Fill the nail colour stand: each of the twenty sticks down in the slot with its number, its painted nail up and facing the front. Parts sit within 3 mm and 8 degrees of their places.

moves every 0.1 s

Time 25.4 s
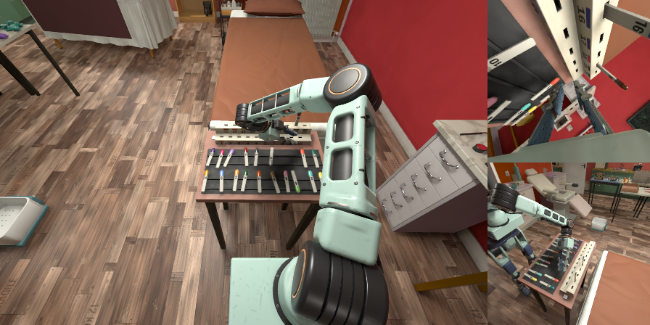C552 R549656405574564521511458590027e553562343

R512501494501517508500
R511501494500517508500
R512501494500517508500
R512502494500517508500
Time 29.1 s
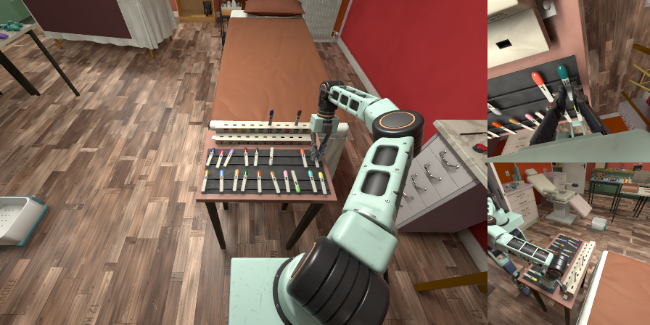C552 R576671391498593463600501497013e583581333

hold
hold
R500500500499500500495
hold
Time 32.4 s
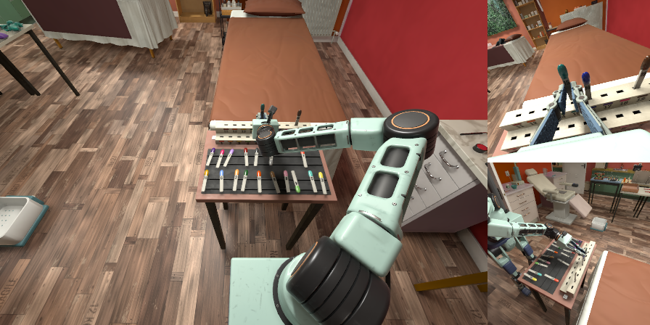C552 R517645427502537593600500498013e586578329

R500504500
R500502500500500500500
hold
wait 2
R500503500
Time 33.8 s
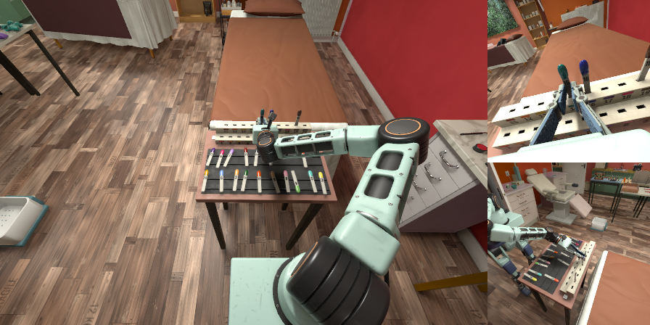C552 R517652427501537593600501499013e586584330

R500502499
hold
hold
R500500499500500500514
hold
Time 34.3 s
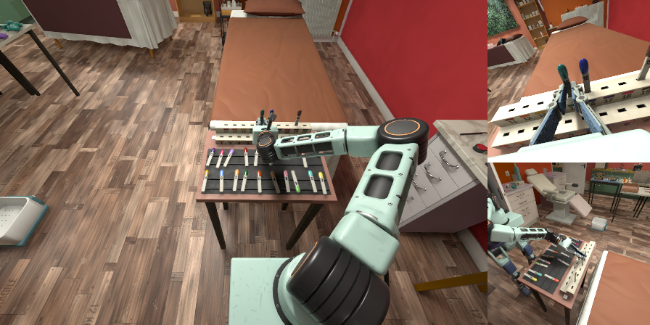C552 R517653427501537593600501499013e586584330

hold
hold
hold
R500499497499500500500
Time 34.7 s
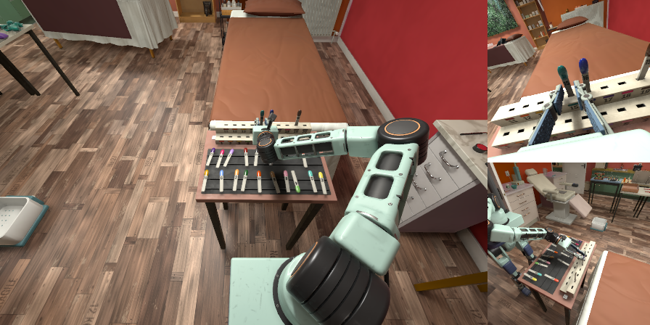C552 R517653427501537593600501499027e586584330

R500497492497500500500
R498494484491501500500
R495493477485501500500
R487496473482500500500
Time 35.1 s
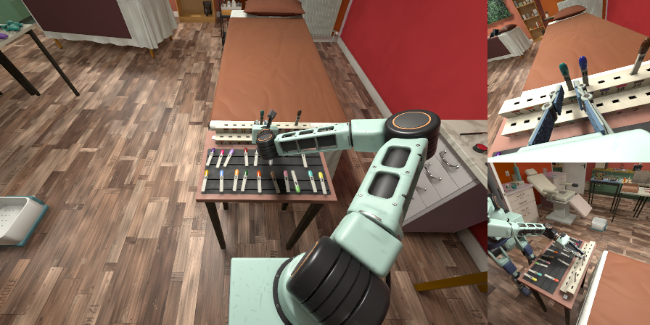C552 R516651420502548588600501498027e587576329

R480499472480500500500
R473502471480500501500
R469504470480501501500
R469505470480501500500e477485511
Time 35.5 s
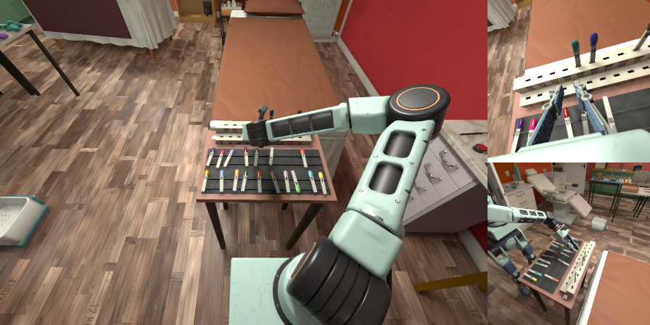C552 R505651408501571570600501497027e579564331

R468505470480500500500e476491512
R469505470480500500500e477494512
R469505470480501500500e476498513
R469506470480501501500e476503513
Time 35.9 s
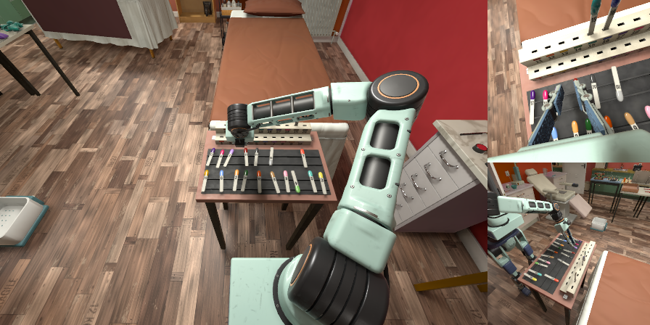C552 R491653395501589547600501496027e569561337

R468506470480500501500e477507513
R468506470480500501500e475511514
R469506470480500500500e475514514
R469507470480500500500e473518514
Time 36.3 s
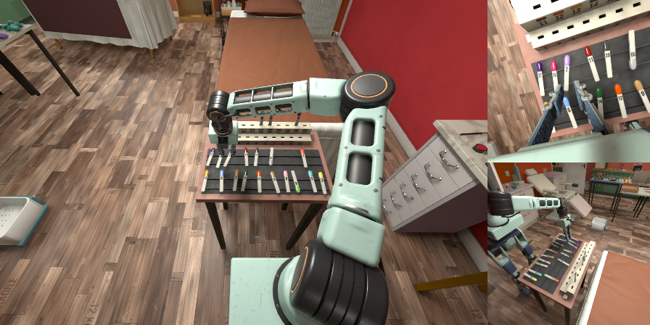C552 R477656381500598518600501496027e558565343

R469507471480501501500
R469508470480501501500
R469509470481500501500
R471512473481500501500
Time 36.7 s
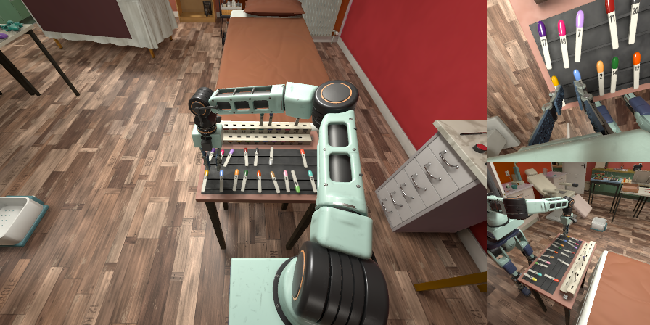C552 R463659368499599488600501495027e546573348

R476514477481500500500
R483514484482501500500
R490512492486501501500
R496507497492500501500
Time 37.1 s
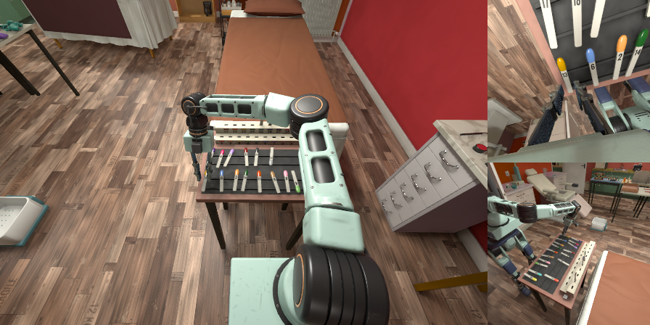C552 R456664361498593463600500495027e536584350

R499503499
R500501500
hold
hold
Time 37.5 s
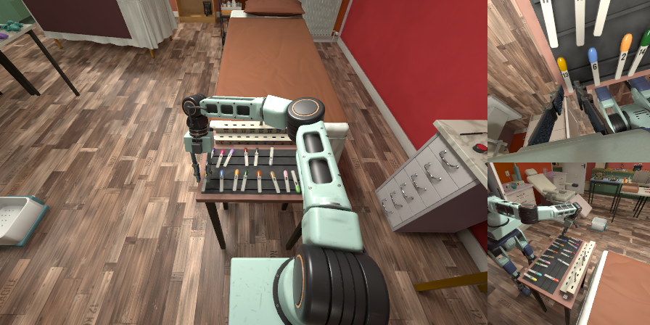C552 R455665361498592461600500495027e535585350

hold
R500506501501501500500e502506500
R501512501
R501513501501500500500
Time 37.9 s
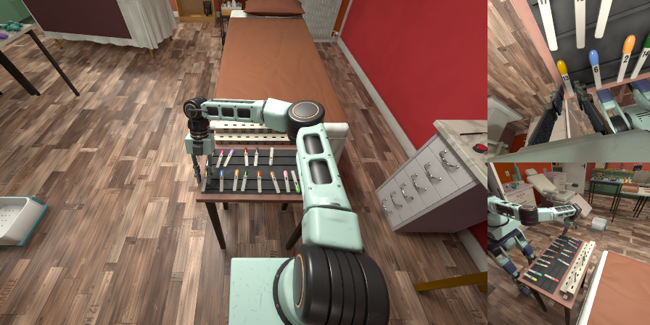C552 R455669361498592462600500494027e535587350

R500509501501500500482
R499505500
R500503500
hold
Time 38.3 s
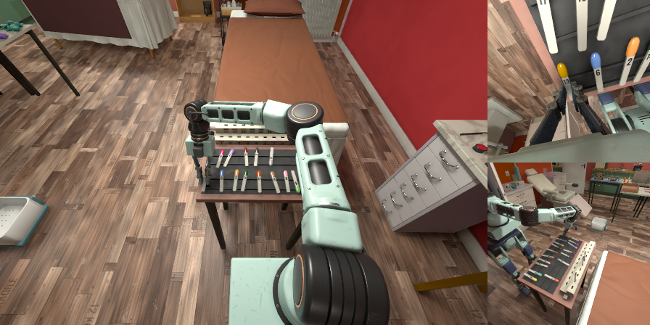C552 R455670362497593463600500494013e535588350

hold
hold
R500495500503500500495
R501488501507500499500
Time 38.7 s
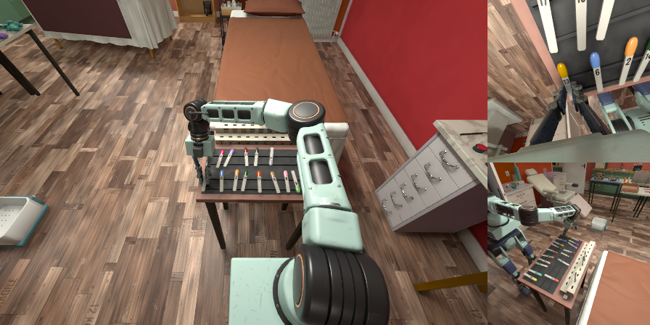C552 R455669361498594466600500494013e536587350

R505479506512500499500
R509473513516500500500
R515474523518500500500e521469494
R519478531519499499500e520473493
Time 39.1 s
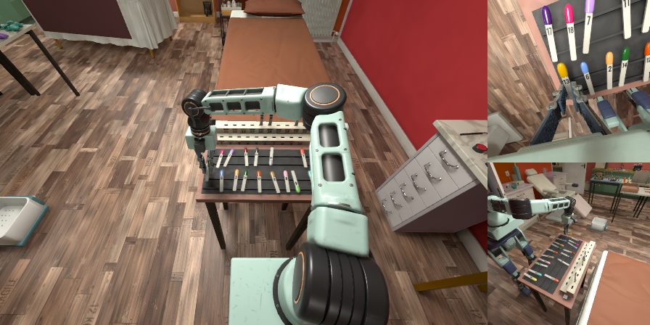C552 R460659369499599490600501494013e542575349

R522482535518499499500e520476492
R523482535519500499500e520476491
R523481535519500499500
R523480535519500499500
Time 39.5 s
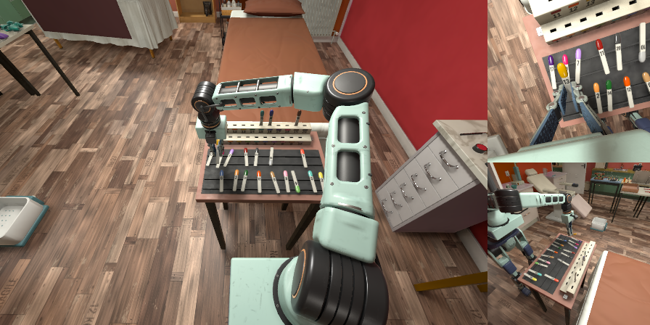C552 R470651384500598518600501495013e551564345

R523482535519500499500
R523484535519499500500e518485489
R523487534519499500500e520489489
R523490534520500499500e516492491
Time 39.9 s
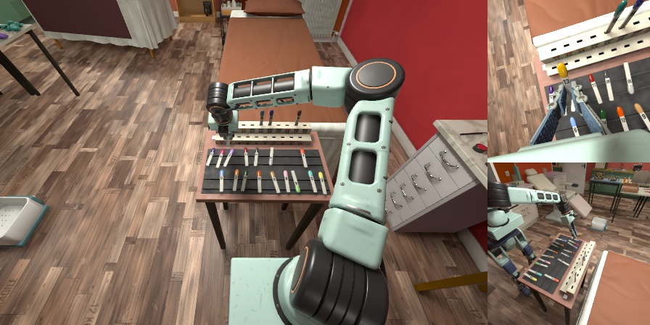C552 R481644399501589545600501496013e559557340

R523493534520500499500
R523496534519500499500
R523497536519499499500
R521498538519499500500e512512499
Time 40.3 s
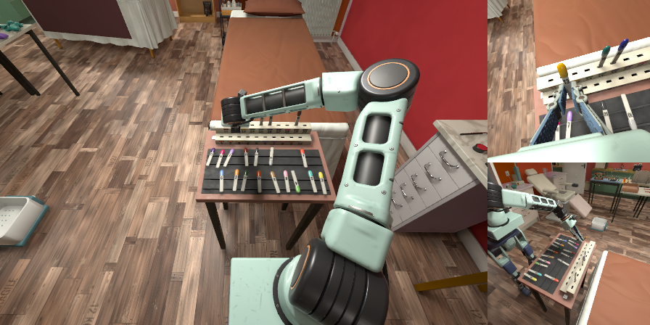C552 R491642415502573569600500497013e564556337

R518500537520500500500e511519502
R514501533520500499500e507523505
R508503522520500499500
R503506512519500500500
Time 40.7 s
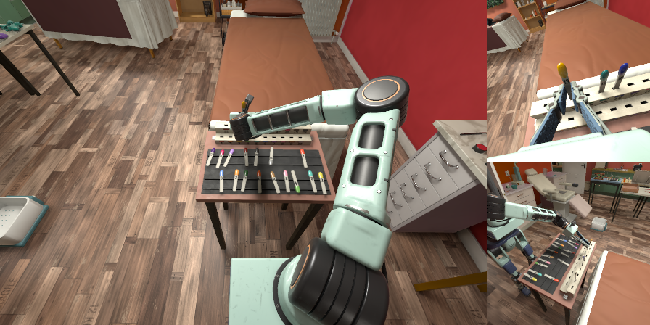C552 R496643427502550586600500497013e568565339

R500508504516500500500
R499508501511500499500
R499507500506500499500
R500506500
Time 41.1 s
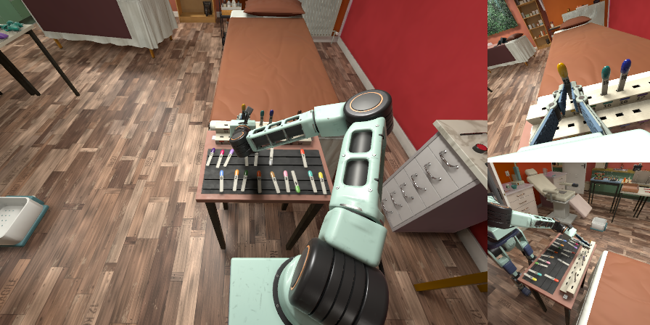C552 R496646427503537593600500497013e567574341

R500504500
R500502500
hold
hold
hold
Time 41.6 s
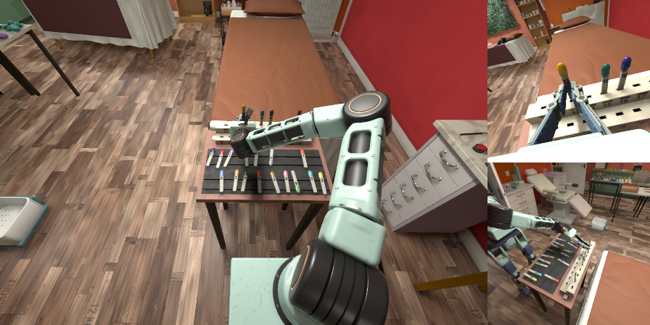C552 R496647427503538593600500497013e566575342

R499502500500499501500
R499505500
R500507500
R500508500
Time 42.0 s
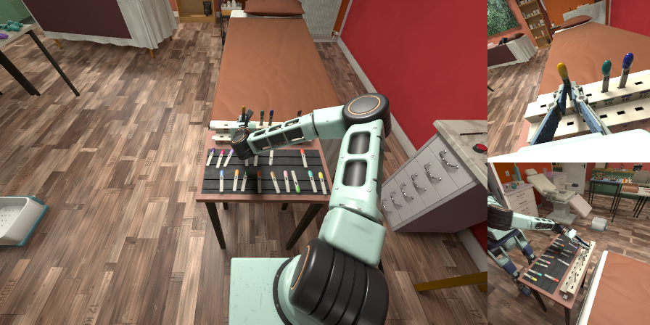C552 R496649427501537593600501498013e567577342

R500510500
R500510500
R500508500
R500505500
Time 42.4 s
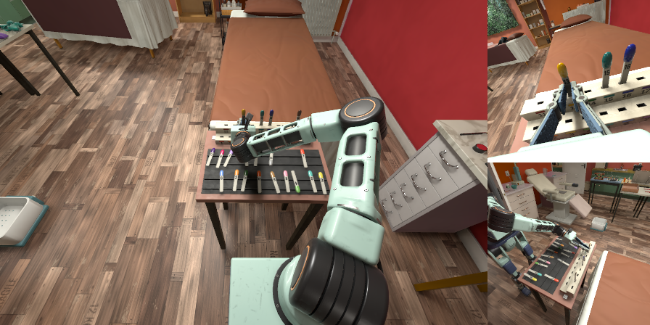C552 R496653427502537593600501498013e566579342

hold
hold
R500501500500500500514
hold
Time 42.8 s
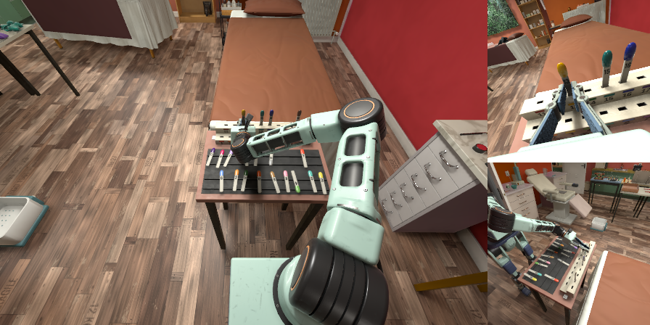C552 R496654427502537593600501498020e566580342

R500500500
hold
R500499499
R500498496499500500500
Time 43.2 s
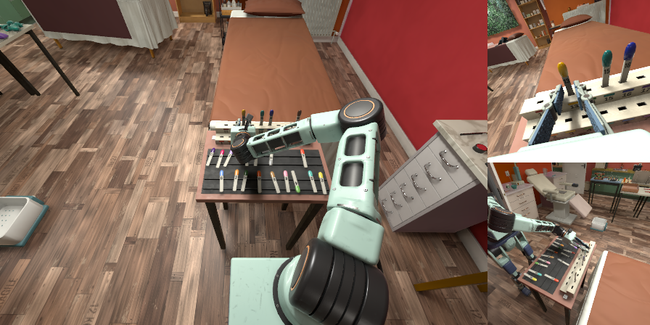C552 R496654427502537593600501498027e566580342

R500496492497500500500
R501494484492500500500
R501494477486500500500
R504496474482500500500
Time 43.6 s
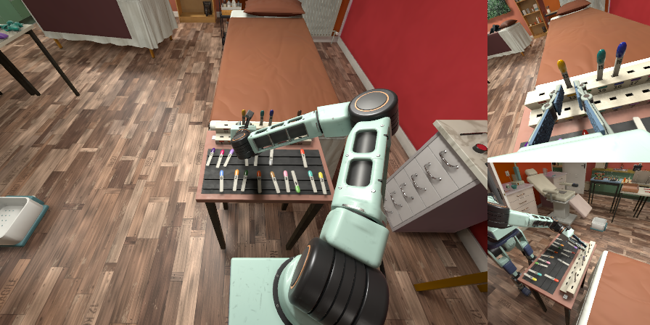C552 R496651419501551586600501498027e568573340

R505499472480500500500
R507502470480500500500
R508503469480500500500
R508504469480500500500
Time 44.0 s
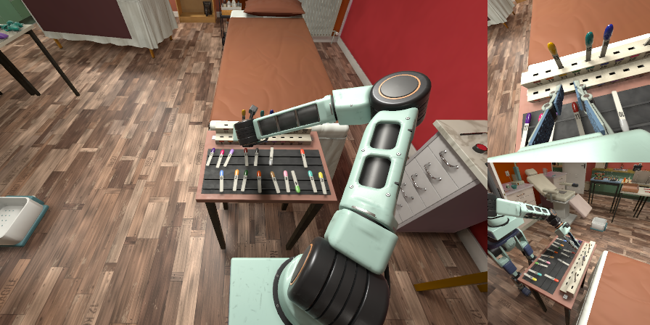C552 R499652406501573568600500498027e572561335

R508505469479500500500
R509505470480500500500e507487490
R509505470480500500500e508492491
R509506471480500500500e508496493
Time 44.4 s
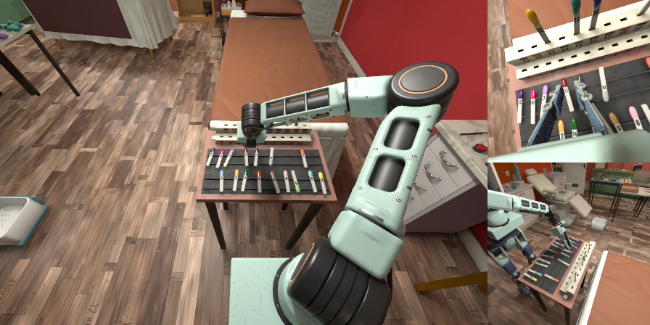C552 R503654393500590544600500498027e575554330

R508505471480500500500e506500496
R509506470479500500500
R509506469479500500500
R508506470480500500500
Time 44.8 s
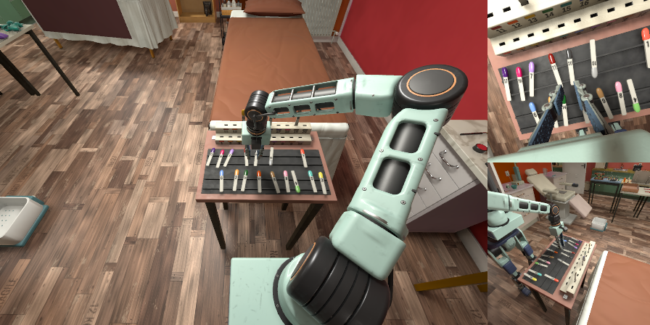C552 R506656380500599515600500499027e578555329

R508506470480500500500
R509508470480500500500e505517504
R509509470480500500500e504520505
R507512473480500500500e500522508
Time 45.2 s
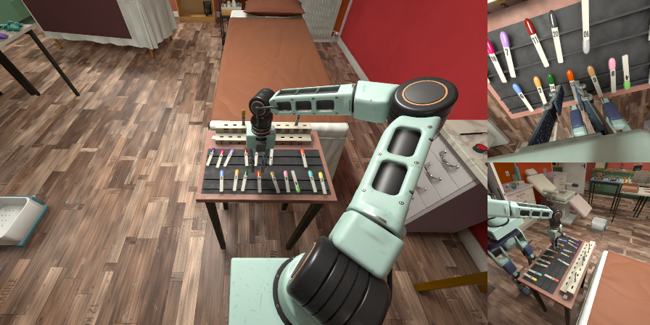C552 R509659367499599486600501499027e580561330

R506514477481500500500
R505514484483500500500
R503511492486500500500
R501507497492500499500
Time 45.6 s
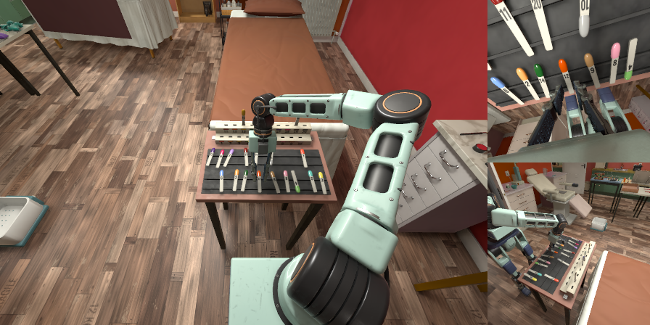C552 R511665361498593463600501498027e578570334

hold
R500501500500500500500
hold
R500500500500500500500
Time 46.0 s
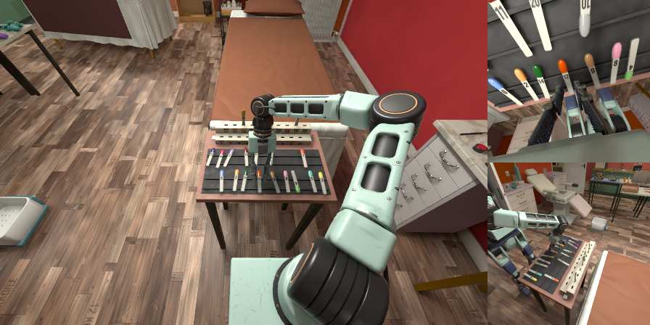C552 R511665361499593462600501498027e577571335

hold
R500500500
hold
R500504500
R500509500
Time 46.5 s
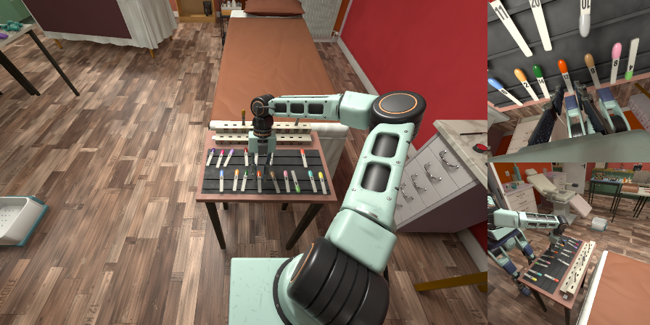C552 R511666361499593462600501499027e577571335

R500512500
R500511500
R500508500500500499482
R500504501
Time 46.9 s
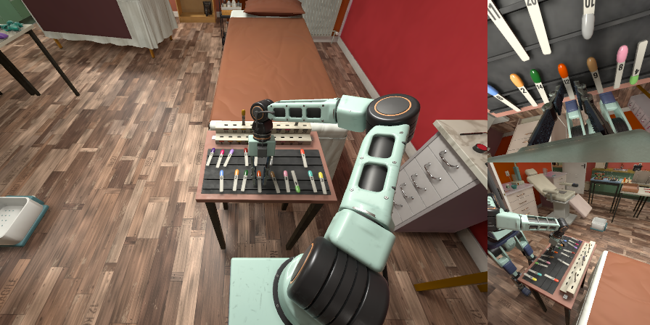C552 R511670361499593462600500498026e576573336

R500501501500500500500
hold
hold
hold
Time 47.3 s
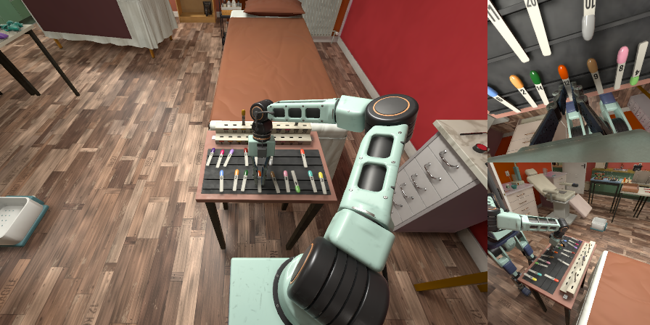C552 R511671361499593462600500498013e576574336

R500495500503500500495
R499488501507500500500e507488493
R497478506512500500500e509478489
R495472513516500500500e507470487
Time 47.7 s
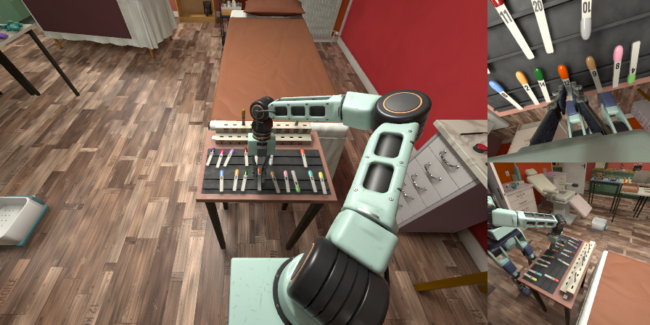C552 R511665362500596472600500498013e578568333

R490474522518500500500e500471491
R487479530519500500500e495476495
R486482534519500500500e492481498
R485481536519501500500e491482498
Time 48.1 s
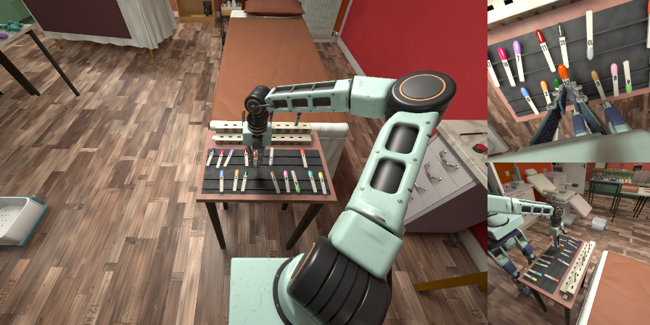C552 R506656374500600499600500498013e577557331

R485480536519501500500e490482498
R485480535520500500500e489482498
R485482534520500500500e489484499
R485484534520500500500e488487501
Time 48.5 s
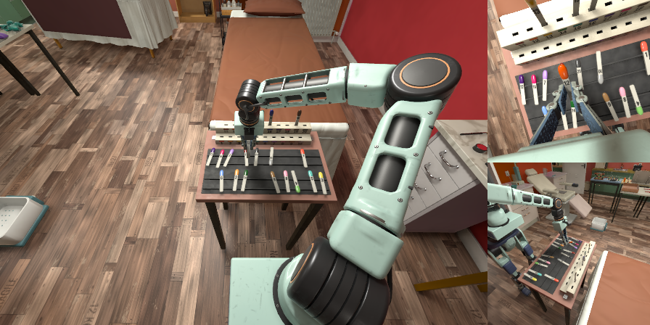C552 R500648387501597524600500498013e572550330

R485487534519500500500e487491503
R485489534519500500500e486495505
R486492534520500500500e486500507
R486496533520500500500e485506510
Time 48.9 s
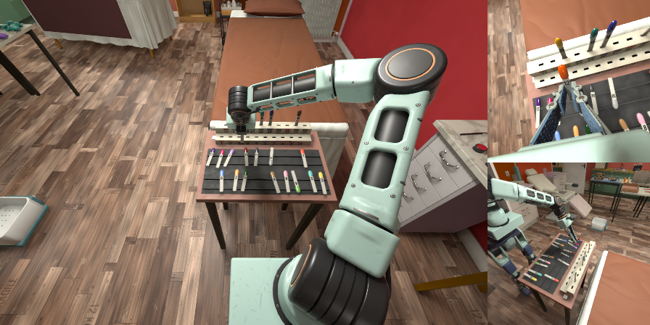C552 R493642404501584554600500497013e566548333

R485498536520500500500e484513514
R485499540520500500500e483518516
R488499540520500500500e484522516
R491501535520500500500e487526515
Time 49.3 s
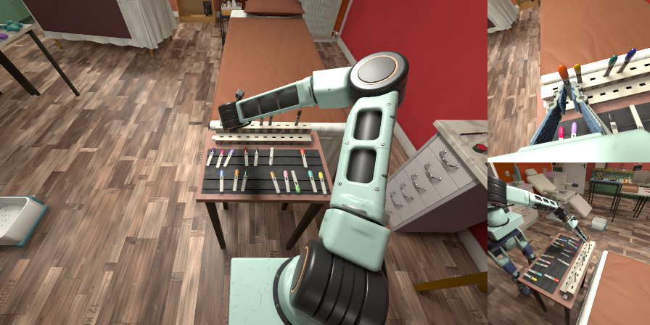C552 R487641420502565576600500497013e558554339

R495504524520500500500e491527513
R498507514519500499500e493529512
R499508505516500499500e493527510
R500509501511500500500
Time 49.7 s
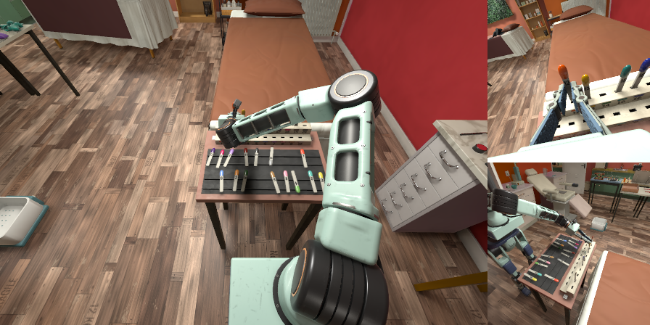C552 R485644428502543590600500497013e555566344

R500508499506500500500
R501505500
R501504500
hold
